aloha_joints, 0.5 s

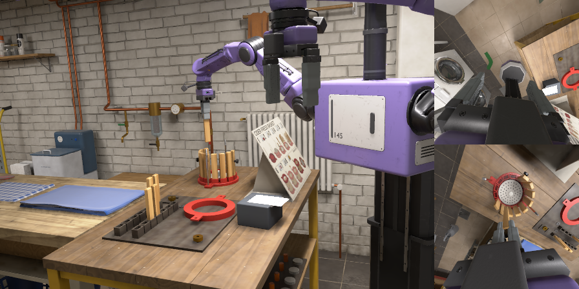R joints 156 37 -78 64 45 -92 131, 202 -771 294, 1 1 -100, 14 99 2, 11. L joints 149 22 39 70 4 -117 65, 536 210 436, 0 0 -100, 0 -100 0, 94. Torso joints 828. Base. Camera 1006 772 494, -48 -86 -19, -87 49 -6
[2.607, 0.383, 0.689, 1.222, 0.076, -2.049, 1.132, 1.00, 2.726, 0.650, -1.370, 1.118, 0.781, -1.600, 2.280, 0.12, 0.828, 0.000, 0.000, 0.000]

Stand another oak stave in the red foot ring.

[2.606, 0.386, 0.689, 1.226, 0.072, -2.045, 1.130, 1.00, 2.691, 0.815, -1.463, 0.959, 0.868, -1.621, 2.275, 0.00, 0.829, 0.000, 0.000, 0.000]
